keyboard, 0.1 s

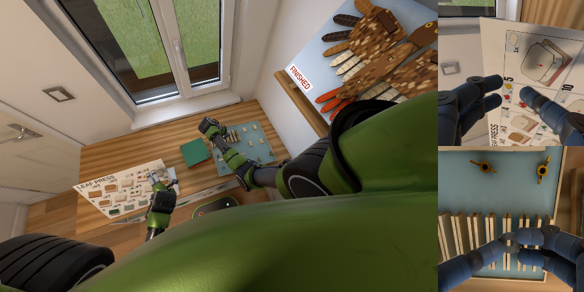R 13 874 457, 5 100 0, -93 5 -38, 11, tips 0 -15 129, 12 13 130, -12 13 131. L -327 721 176, -60 37 71, 13 92 -37, 18, tips 0 18 146, 12 -17 146, -12 -17 147. Base. Head -20 64. Camera 1771, 0 90 43, 100 0 0

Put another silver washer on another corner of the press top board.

R> a25 f2 w7 q5 x11 L> x1
